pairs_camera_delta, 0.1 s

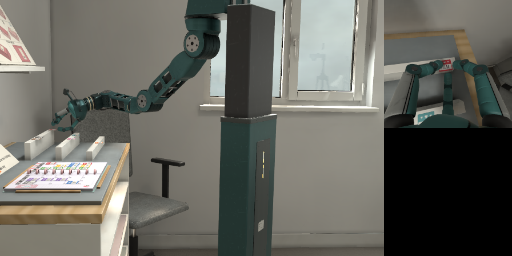R -586 -17 2041, -81 55 19, 38 24 89, 24, tips 0 -21 153, 17 10 153, -17 10 152. Base. Camera 1205, 2 -99 -12

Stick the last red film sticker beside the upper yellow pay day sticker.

position x=+0 y=+1 z=+1 rotation rx=+0.1 ry=+0.1 rz=+0.0 grip=+1 thumb thumb_x=+0 thumb_y=+1 thumb_z=+0 index index_x=+0 index_y=+0 index_z=+0 middle middle_x=+0 middle_y=+0 middle_z=+0 | base forward=+0 left=+0 turn_left=+0.0
